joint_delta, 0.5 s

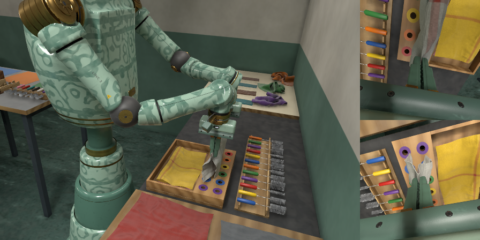R joints 31 -5 -23 76 137 134 70, 467 -87 165, -1 0 -100, -100 9 1, 2. L joints 46 11 -53 72 78 -116 -13, 483 90 162, 0 0 -100, -100 9 0, 2. Torso joints 500. Base. Camera 501 -864 646, -18 88 -43, 97 22 5

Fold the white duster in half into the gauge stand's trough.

R406498494583481443536498 L435541478596436545523498 B500500500
